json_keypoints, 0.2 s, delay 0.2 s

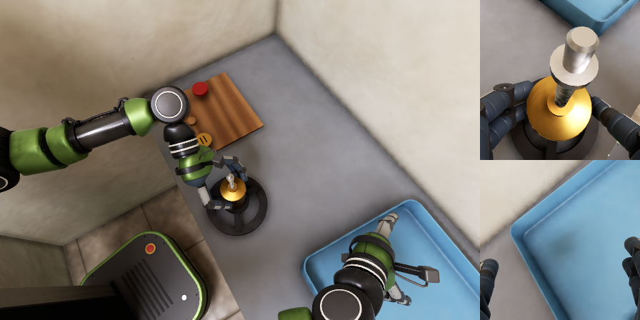R 656 -432 972, 57 -36 -74, -69 -69 -21, 126, tips 0 -75 146, 12 74 147, -12 74 147. L 519 -111 934, 30 -61 -74, -90 -44 0, 53, tips 0 36 144, 12 -35 146, -12 -34 146. Base. Camera 427 -285 1522, 24 34 -91, 75 -66 -5
{"right": {"points": [586.7, -389.0, 1060.5, 706.2, -381.5, 987.1, 604.8, -482.3, 957.1], "thumb": [0.0, -74.9, 145.6], "index": [11.5, 73.6, 146.7], "middle": [-11.5, 73.6, 146.7]}, "left": {"points": [483.3, -38.8, 1022.3, 486.1, -127.7, 933.9, 551.5, -95.3, 933.5], "thumb": [0.0, 36.0, 143.9], "index": [11.5, -34.5, 146.2], "middle": [-11.5, -33.5, 145.8]}, "base": [0.0, 0.0, 0.000]}

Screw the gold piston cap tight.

{"right": {"points": [586.4, -389.4, 1060.5, 705.9, -381.8, 987.0, 604.6, -482.7, 957.0]}, "left": {"points": [471.4, -13.4, 1028.6, 468.9, -105.5, 939.7, 547.9, -63.8, 939.1], "thumb": [0.0, 43.1, 144.4], "index": [11.5, -42.0, 146.1], "middle": [-11.5, -43.8, 145.8]}}
